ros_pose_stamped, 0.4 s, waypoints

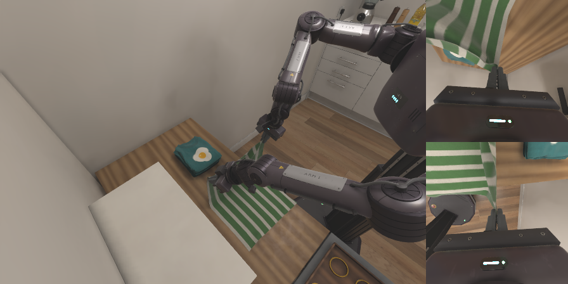R 483 -144 1020, 13 -13 -98, 67 -72 18, 2. L 715 68 1017, 58 -31 -75, 46 89 0, 2. Base. Camera 684 489 1725, 4 -66 -75, -100 -2 -3
right_pose: {position: {x: 0.4833, y: -0.1444, z: 1.0199}, orientation: {x: 0.926, y: 0.366, z: 0.035, w: 0.086}}
right_gripper: {position: 0.0019}
left_pose: {position: {x: 0.7154, y: 0.0678, z: 1.0168}, orientation: {x: 0.224, y: 0.909, z: -0.084, w: 0.341}}
left_gripper: {position: 0.0018}
base: {forward: 0.0000, left: 0.0000, turn_left: 0.000}

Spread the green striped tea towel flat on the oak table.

right_pose: {position: {x: 0.4558, y: -0.1137, z: 1.0072}, orientation: {x: 0.926, y: 0.366, z: 0.032, w: 0.081}}
right_gripper: {position: 0.0000}
left_pose: {position: {x: 0.6888, y: 0.0988, z: 1.0041}, orientation: {x: 0.223, y: 0.909, z: -0.083, w: 0.342}}
left_gripper: {position: 0.0000}
base: {forward: 0.0000, left: -0.0001, turn_left: 0.000}
